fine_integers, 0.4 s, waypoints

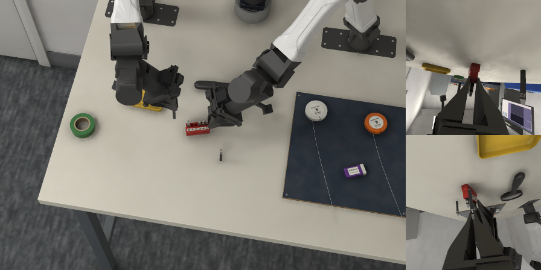R 394 -143 895, 3 71 -70, -100 3 0, 5. L 392 -47 838, 24 -75 -62, 95 30 0, 14. Camera 1165 69 2323, -44 -8 -89, -17 98 0
39381,-14315,89510,-17221,17808,7175,497,39185,-4710,83828,13744,18841,-6683,1405

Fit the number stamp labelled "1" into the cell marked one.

39151,-11019,90453,-19804,15698,8236,185,39188,-4697,83834,13737,18848,-6690,1191
